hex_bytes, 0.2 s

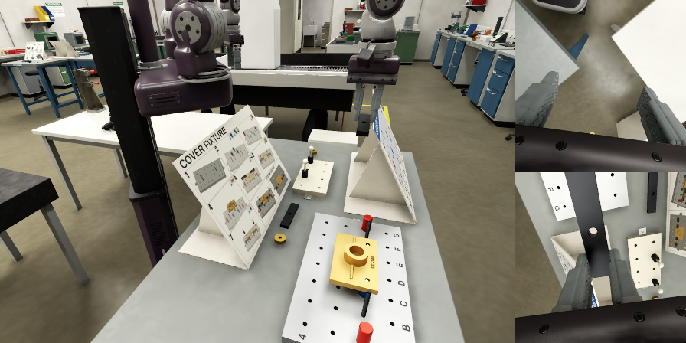R 236 207 609, -1 100 1, -94 -1 35, 24. L -107 187 1270, -1 100 -1, -35 0 94, 94. Base. Camera 521, -2 49 87, 100 4 0

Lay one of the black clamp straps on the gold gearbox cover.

9456DD95E7FE8017E2FFD800800800800800800000800800800
